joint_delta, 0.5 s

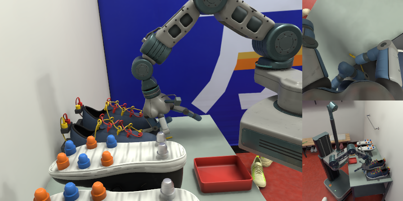R joints 35 -87 50 91 2 56 -3, 425 184 24, -16 -23 -96, 57 77 -28, 81, tips 0 -124 138, 21 0 125, 0 -24 98, -21 0 124. Torso joints 576. Base. Camera -122 708 433, 72 -60 -34, -66 -75 -7

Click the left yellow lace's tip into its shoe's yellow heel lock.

R489511547493499459501499t500498498i500500500m500500500r500500500 B500500500
